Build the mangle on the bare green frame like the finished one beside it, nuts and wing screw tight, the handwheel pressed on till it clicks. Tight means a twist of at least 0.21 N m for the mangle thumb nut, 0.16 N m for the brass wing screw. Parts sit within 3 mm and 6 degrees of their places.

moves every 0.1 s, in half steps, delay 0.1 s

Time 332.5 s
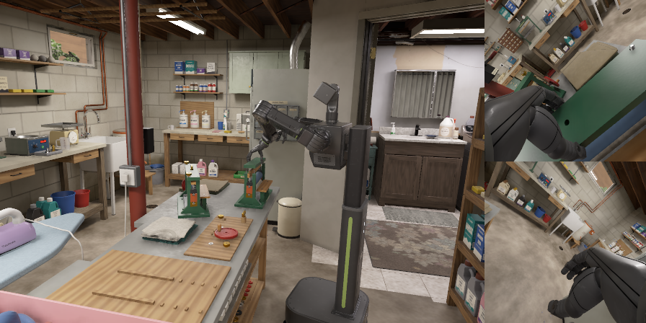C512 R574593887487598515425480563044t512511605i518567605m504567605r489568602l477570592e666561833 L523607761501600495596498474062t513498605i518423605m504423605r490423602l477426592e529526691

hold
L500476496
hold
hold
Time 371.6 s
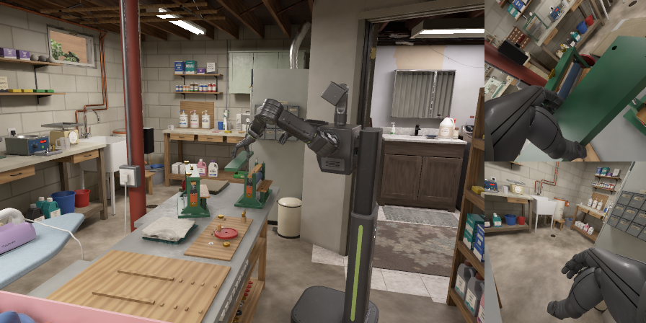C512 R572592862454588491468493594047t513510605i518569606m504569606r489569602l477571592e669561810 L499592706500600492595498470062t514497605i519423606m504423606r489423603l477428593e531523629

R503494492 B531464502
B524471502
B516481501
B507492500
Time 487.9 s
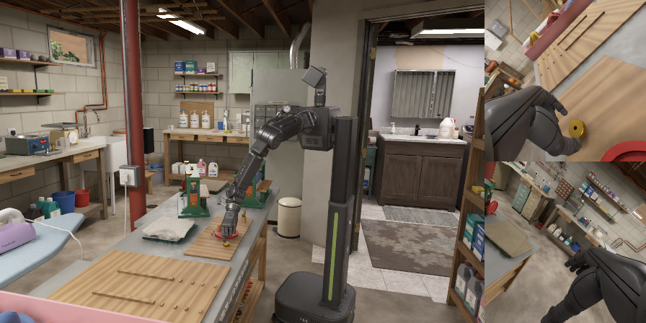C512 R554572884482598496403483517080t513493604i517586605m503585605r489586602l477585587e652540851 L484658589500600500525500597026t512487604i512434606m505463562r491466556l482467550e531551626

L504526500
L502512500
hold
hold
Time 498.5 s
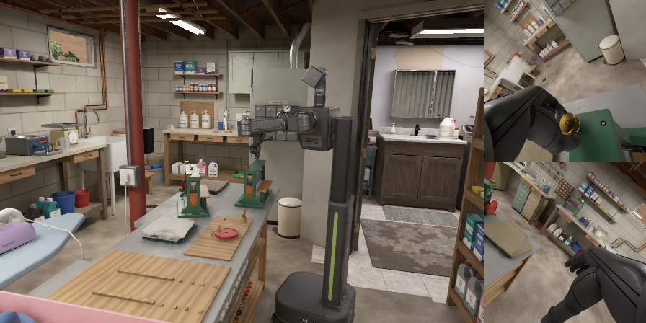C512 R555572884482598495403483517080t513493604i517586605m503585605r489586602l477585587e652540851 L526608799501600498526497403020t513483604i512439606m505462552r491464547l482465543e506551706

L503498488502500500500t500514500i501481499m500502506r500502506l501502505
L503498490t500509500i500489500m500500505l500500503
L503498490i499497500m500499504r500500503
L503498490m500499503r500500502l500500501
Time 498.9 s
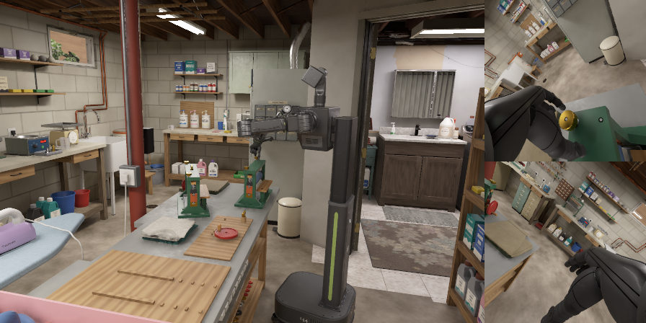C512 R555572884482598496403483517080t513493604i517586605m503585605r489586602l477585587e652540851 L527608798501600499526498403040t513496605i513423605m505464558r491466551l482467547e506551705

L503498490502500500500m500500502
L503498490t499500500i500501500r500500502e498496496
L505496490l501500501e498492498
L507496489502500502500
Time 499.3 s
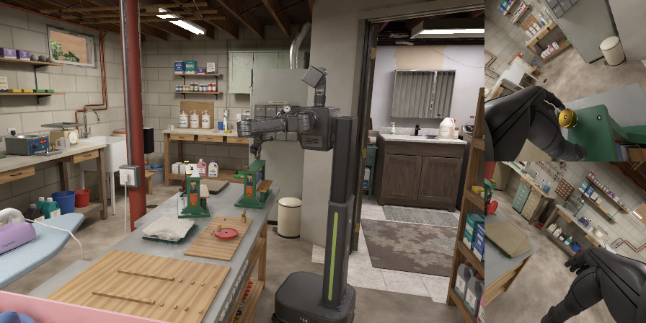C512 R555572884482598495403483517080t513493604i517586605m503585605r489586602l477585587e652540851 L527608796501600499526499403043t513498605i512423605m505463562r491466554l481466548e505551704

L522498482
L537498474
L538500466500500500500l500501501
L526500461
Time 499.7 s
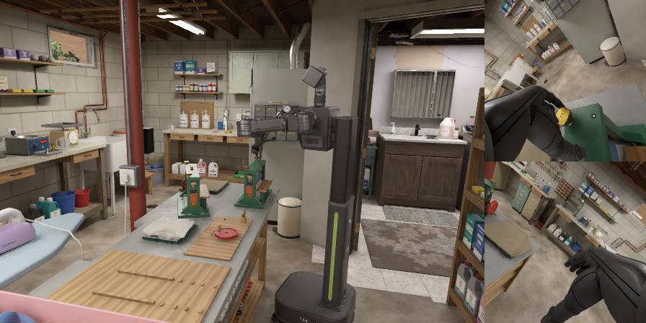C512 R555572884482598495403483517080t513493604i517586605m503585605r489586602l477585587e652540851 L530607794500600500526500403044t512498605i512420605m505464562r491466555l482466549e505551703

L503500458i500507501
L480500460i499509502
L459500471i498510502
L447500484i496511501
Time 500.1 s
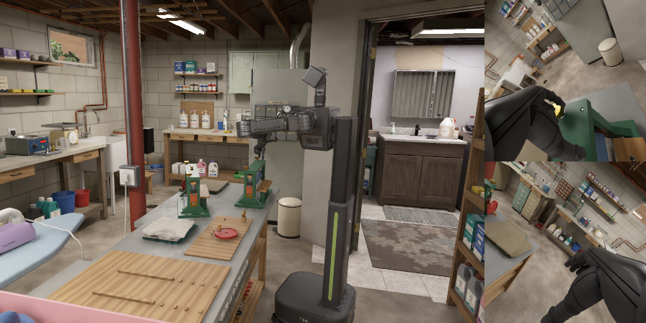C512 R555572884481598495403482517080t513493604i517586605m503585605r489586602l477585587e652540851 L533607789500600500525500403045t512498605i517417605m505464562r491466555l482467550e504551699

L445502502i493511500
L454504515i489510500
L471504525i486507500
L491506527i483503499e508498541
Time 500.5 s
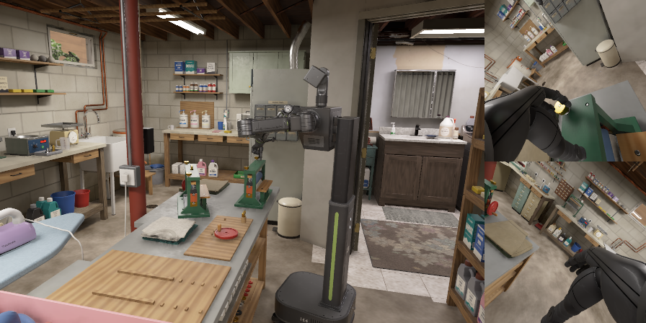C512 R556572884481598496403482517080t513493604i517586605m503585605r489586602l477585587e652540851 L529607789501600500522500402040t512498605i526427606m505464562r491466555l482467550e504551697

L508508521i481499499
L521508508i481497498
L519506490i483497498
L509504473i487497498
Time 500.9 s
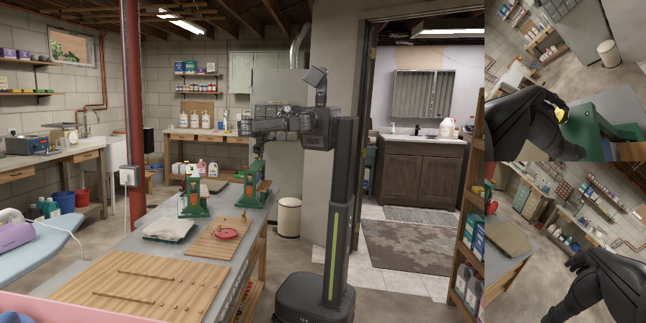C512 R555572884481598496403482517080t513493604i517586605m503585605r489586602l477585587e651540851 L532607793501600501523500403039t512498605i515430606m505464562r491466555l482467550e505551701

L488504462i489498498
L468502460i491499498
L449502470
L437502485i491498498
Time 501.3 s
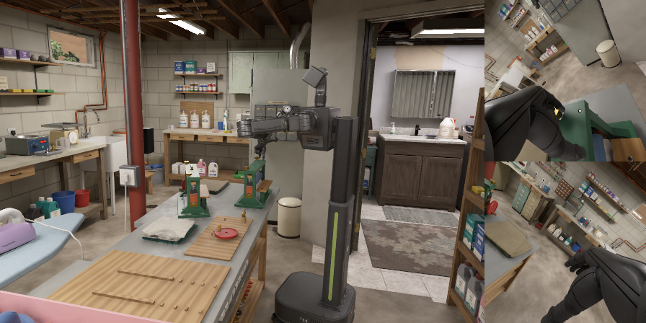C512 R555572884481598495403482517080t513493604i517586605m503585605r489586602l477585587e652540851 L534607789500600501523500403041t512498605i510427606m505464562r491466555l482467550e504551699

L451502509i492494497
L473500525i492493497
L505498533i498497499
L529496529i502500501e508500539
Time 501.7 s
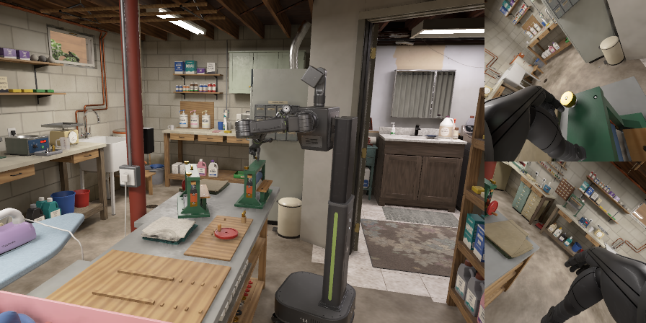C512 R553572884482598496403483517080t513493604i517586605m503585605r489586602l477585587e651540851 L525608789500600500526500403042t512498605i510423604m505464562r491466555l482467550e504551697

L542498517i503502501e506500533
L550500503
L544500485i504507502
L529498471i504510502
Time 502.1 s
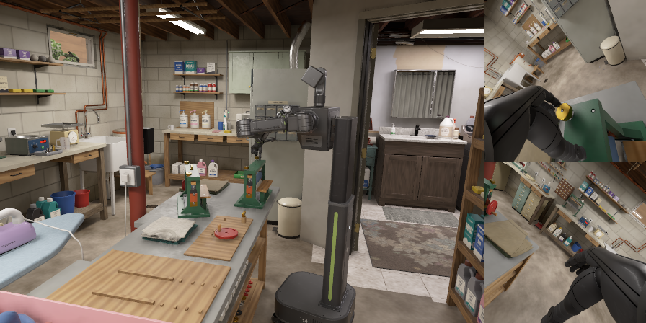C512 R554572884482598495403483517080t513493604i517586605m503585605r489586602l477585587e652540850 L529608793500600500527500404046t512498605i510416604m505464562r491466555l482467550e505551702

L504498462i502512502
L480500462i500512501
L459500471i499511501
L447502486
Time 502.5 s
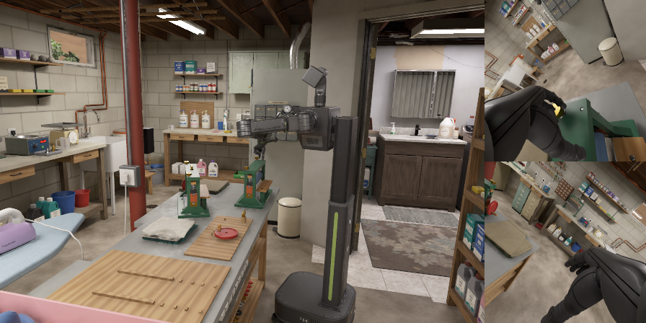C512 R555572884481598495403482517080t513493604i517586605m503585605r489586602l477585587e652540851 L533608789500600500526500403043t512498605i517423606m505464562r491466555l482467550e504551699

L451502505i496501500
L470500521i497495500
L499500530i497492499
L523500533i498490499
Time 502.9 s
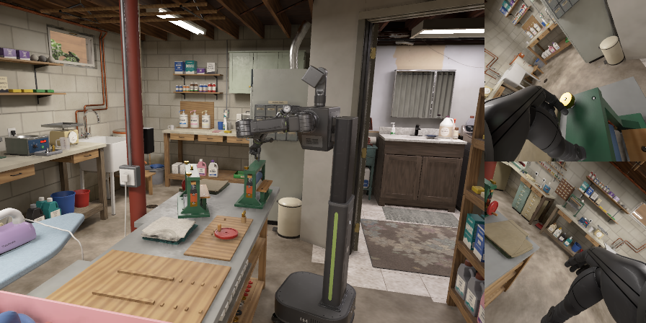C512 R554572883482598496403483517080t513493604i517586605m503585605r489586602l477585587e652540851 L525608788500600500526500403037t512498605i514434606m505464562r491466555l482467550e504550697

L544500523i499488499e508502537
L555498510i501486499
L559498494i502493499
L541496476i504504501
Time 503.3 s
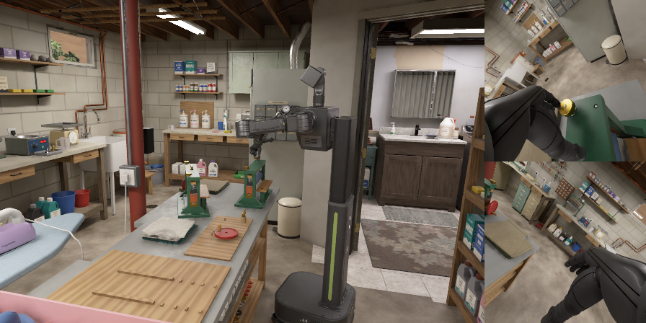C512 R553572884482598496403483517080t513493604i517586605m503585605r489586602l477585587e652540850 L528608792500600500528500404046t512498605i509416603m505464562r491466555l482467550e505551702

L510498463i504508502
L478500459i502509502
L455502471i500508502
L445502486i498509502
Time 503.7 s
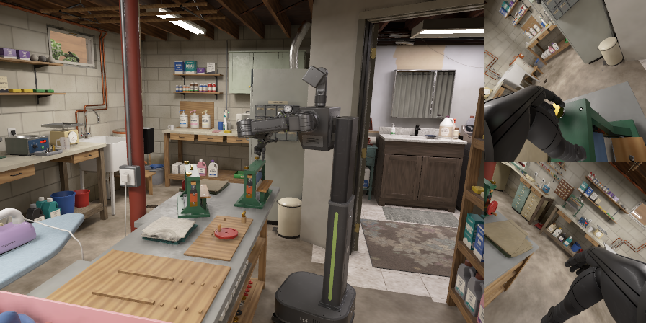C512 R556572884481598496403482517080t513493604i517586605m503585605r489586602l477585587e652540851 L533608789500600500526500403045t512498605i517417604m505464562r491466555l482467550e504551699

L452502495i494508501
L460504496i489506500
Li488500499
Li493494499
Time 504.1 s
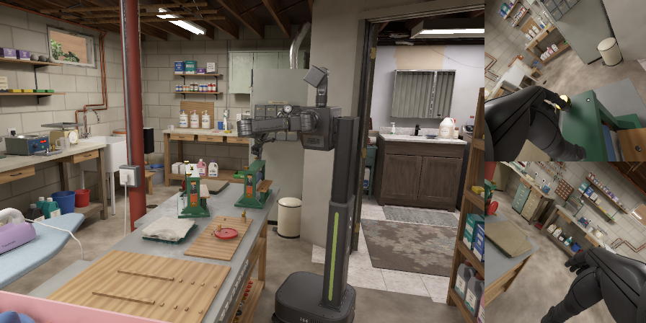C512 R556572884481598496403482517080t513493604i517586605m503585605r489586602l477585587e652540851 L527608787500600500524500403038t512498605i517433606m505464562r491466555l482467550e504550695

Li496495499
Li500495500
hold
Li502498500
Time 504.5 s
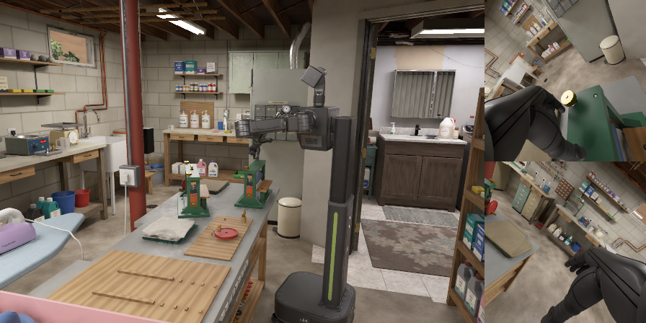C512 R554572884482598495403483517080t513493604i517586605m503585605r489586602l477585587e652540850 L525608788500600500526500403041t512498605i511425605m505464562r491466555l482467550e503550695

L502498496
L504498496i502499500
hold
Li502499500
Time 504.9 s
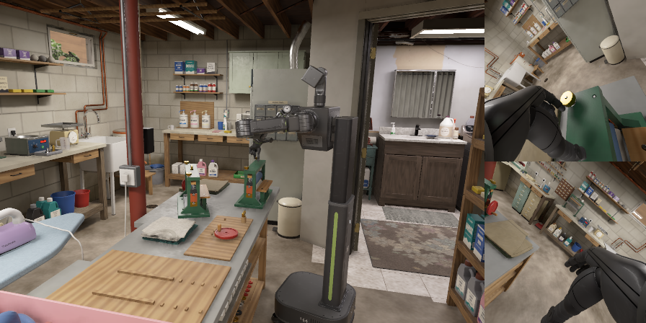C512 R554572884482598496403483517080t513493604i517586605m503585605r489586602l477585587e652540851 L525608787500600500526500404042t512498605i512424605m505464562r491466555l482467550e504550695

L504498496
hold
hold
L499500510
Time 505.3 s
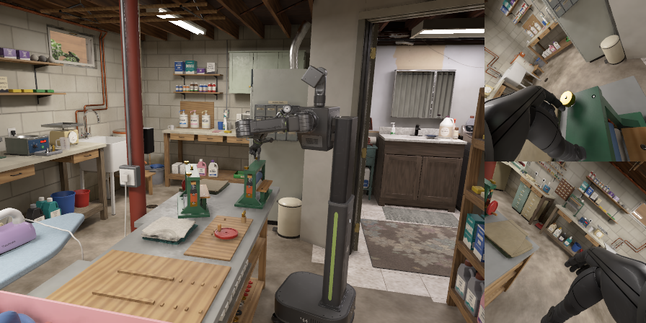C512 R555572884482598496403483517080t513493604i517586605m503585605r489586602l477585587e652540851 L526608787500600500527500404042t512498605i512424605m505464562r491466555l482467550e504550695

L500500522i502499500
L510500539i502498500
L521500549i502494499e510500553
L524500541i503492499
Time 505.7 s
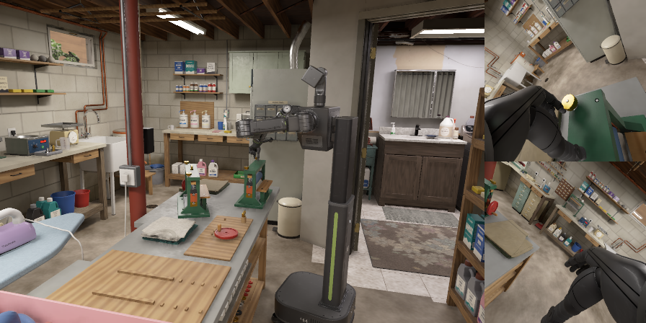C512 R554572883482598496403483517080t513493604i517586605m503585605r489586602l477585587e652540851 L525608790500600500527500404040t512498605i511428605m505464562r491466555l482467550e504551698

L523500527i505494500
hold
Li500502501
Li498503500
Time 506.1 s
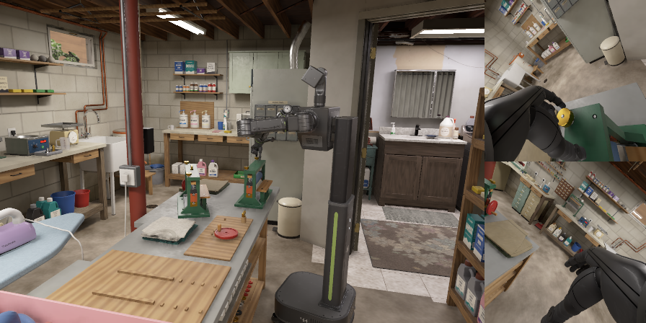C512 R555572885481598495403482517080t513493604i517586605m503585605r489586602l477585587e652540850 L529608796500600499526500404044t512498605i515420605m505464562r491466555l482467550e505551703

Li498503500
hold
hold
L500498500
